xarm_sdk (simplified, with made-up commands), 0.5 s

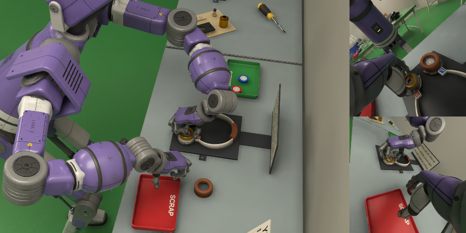R 429 -244 82, 0 0 -100, 71 71 0, 71, tips 15 4 124, 24 90 125, 6 90 126, -10 40 66. L 447 -24 40, 0 0 -100, 98 -19 0, 40, tips 15 -20 124, 24 -75 125, 6 -74 125, -10 -40 64. Base. Camera 556 -1113 1274, -9 68 -73, 99 17 3
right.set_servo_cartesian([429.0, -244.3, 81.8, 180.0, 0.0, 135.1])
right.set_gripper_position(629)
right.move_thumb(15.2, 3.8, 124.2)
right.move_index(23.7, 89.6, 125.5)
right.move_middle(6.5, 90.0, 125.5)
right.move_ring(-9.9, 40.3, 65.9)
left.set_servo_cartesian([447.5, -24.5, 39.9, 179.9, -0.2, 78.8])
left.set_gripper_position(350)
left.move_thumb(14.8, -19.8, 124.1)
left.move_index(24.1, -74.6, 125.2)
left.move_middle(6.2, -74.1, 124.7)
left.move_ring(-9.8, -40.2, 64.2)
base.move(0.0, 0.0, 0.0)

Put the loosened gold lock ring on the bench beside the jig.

right.set_servo_cartesian([429.0, -244.1, 81.9, 180.0, 0.0, 135.1])
right.set_gripper_position(631)
right.move_thumb(15.3, 3.7, 124.2)
right.move_index(24.1, 90.4, 125.4)
right.move_middle(6.5, 90.7, 125.5)
right.move_ring(-9.9, 40.3, 65.1)
left.set_servo_cartesian([447.5, -24.4, 38.7, 180.1, -0.1, 133.3])
left.set_gripper_position(209)
left.move_thumb(19.7, -61.2, 108.2)
left.move_index(21.1, -52.3, 119.6)
left.move_middle(5.7, -53.6, 118.1)
left.move_ring(-9.8, -40.2, 59.8)
